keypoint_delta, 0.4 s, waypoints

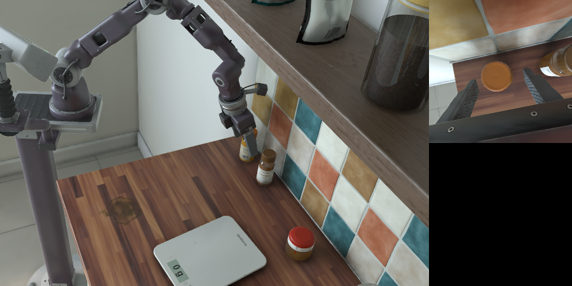R 159 888 1050, 31 94 15, 44 0 -90, 76. Camera 952, 5 65 76, 100 -8 0

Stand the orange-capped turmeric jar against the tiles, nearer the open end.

R440433471500500500500500500
